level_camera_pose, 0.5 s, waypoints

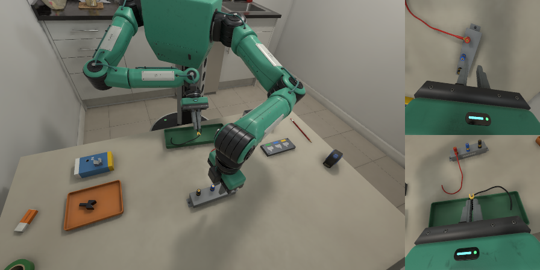R 24 537 559, 18 65 -74, -97 -2 -26, 5. L 98 510 272, 0 100 1, 47 1 -88, 21. Camera 608, 6 72 69, 100 -9 0
R506634390518565426403498474005 L524628318500600501547501412021

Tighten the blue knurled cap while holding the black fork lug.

R509629362521564426406494468000 L525628318
